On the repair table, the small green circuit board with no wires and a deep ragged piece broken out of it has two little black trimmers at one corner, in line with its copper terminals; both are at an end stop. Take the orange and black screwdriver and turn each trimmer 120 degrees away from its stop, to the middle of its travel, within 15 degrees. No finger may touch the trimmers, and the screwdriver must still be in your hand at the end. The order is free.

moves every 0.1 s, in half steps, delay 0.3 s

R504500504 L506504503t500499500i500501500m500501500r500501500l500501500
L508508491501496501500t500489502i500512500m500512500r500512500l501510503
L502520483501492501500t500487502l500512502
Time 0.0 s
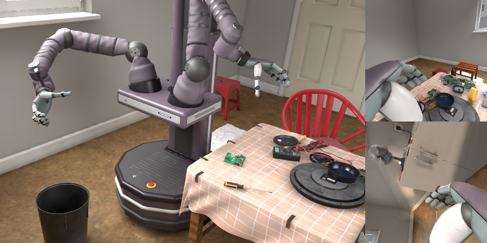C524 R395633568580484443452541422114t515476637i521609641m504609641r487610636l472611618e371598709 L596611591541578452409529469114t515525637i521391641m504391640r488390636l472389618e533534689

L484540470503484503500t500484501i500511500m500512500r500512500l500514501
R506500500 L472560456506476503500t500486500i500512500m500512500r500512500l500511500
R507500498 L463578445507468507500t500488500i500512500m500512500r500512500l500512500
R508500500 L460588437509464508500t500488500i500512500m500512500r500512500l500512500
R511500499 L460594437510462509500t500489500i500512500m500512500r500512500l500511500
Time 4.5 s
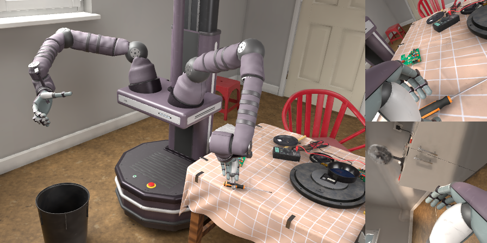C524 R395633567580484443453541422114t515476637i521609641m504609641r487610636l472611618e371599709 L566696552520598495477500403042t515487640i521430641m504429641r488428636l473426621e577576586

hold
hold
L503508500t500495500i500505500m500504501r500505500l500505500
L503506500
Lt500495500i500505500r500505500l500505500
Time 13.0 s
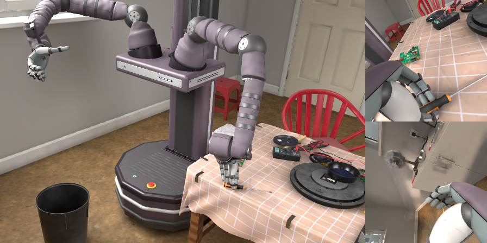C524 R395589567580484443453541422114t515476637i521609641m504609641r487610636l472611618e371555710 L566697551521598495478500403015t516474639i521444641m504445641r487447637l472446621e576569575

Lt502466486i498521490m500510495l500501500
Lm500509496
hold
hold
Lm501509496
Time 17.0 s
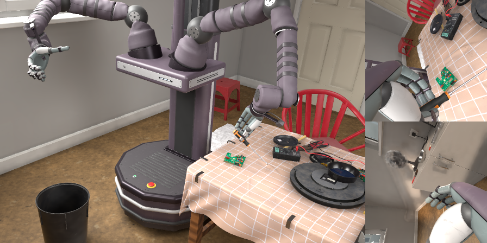C524 R395589567581484443453541422114t515476637i521609641m504609641r487610636l472611618e371555710 L571652570454588515458493409012t517472639i523444641m504445640r488447636l472447621e599537605

L520504534516514539500
L517510534519514539500
L517514534518514537500
L516522533519514539500
L517528534520512537500
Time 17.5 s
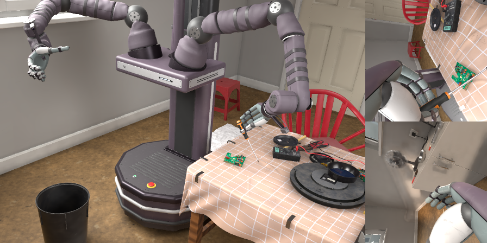C524 R395589567580484443453541422114t515476637i521609641m504609641r487610636l472611618e371555710 L574650579433568530451491413012t517472639i523444641m504445640r488447636l472447621e604544607

L515536535520512537500
L515542535522514536500
L513548533520514534500
L513550530520512531500
L508542524515510525500
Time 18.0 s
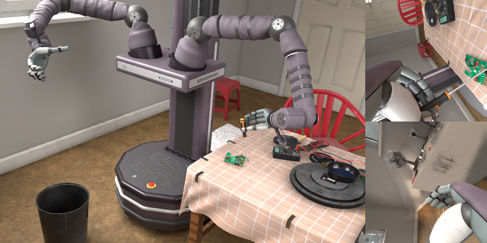C524 R395589567580484443453541422114t515476637i521609641m504609641r487610636l472611618e371555710 L576653587422542546446490417012t517472639i523444641m504445640r488447636l472447621e607560605

L508532518511506518500
L505518510505504510500
hold
hold
hold
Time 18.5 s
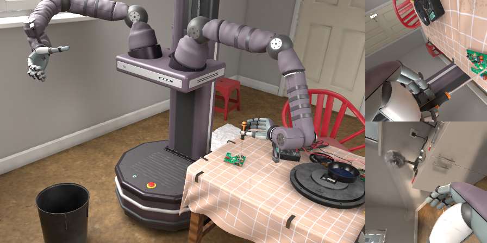C524 R395589567580484443453541422114t515476637i521609641m504609641r487610636l472611618e371555710 L578660593419522555442490419012t517472639i523444641m504445640r488447636l472447621e606574603

hold
hold
L504506496
hold
hold
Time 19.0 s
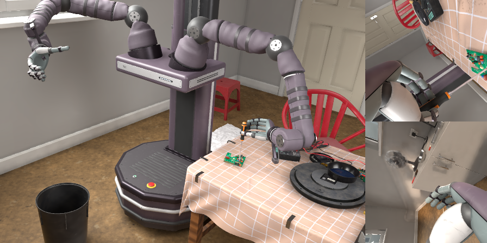C524 R395589567580484443453541422114t515476637i521609641m504609641r487610636l472611618e371555710 L578660593420522555442489419012t517472639i523444641m504445640r488447636l472447621e606575602

hold
L501506499501502501500
L500508497
L500512497500504503500
L500514497
